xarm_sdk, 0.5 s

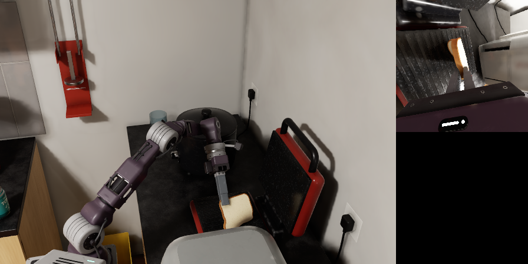R 541 124 1039, 0 -71 -70, 0 -70 71, 10. Camera 234 -841 1936, 19 83 -53, 98 -22 0
arm.set_servo_cartesian([541.2, 123.9, 1038.9, 134.7, -0.2, 0.0])
arm.set_gripper_position(79)

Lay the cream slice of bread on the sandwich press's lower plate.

arm.set_servo_cartesian([526.7, 136.2, 998.3, 134.8, -0.1, 0.0])
arm.set_gripper_position(233)
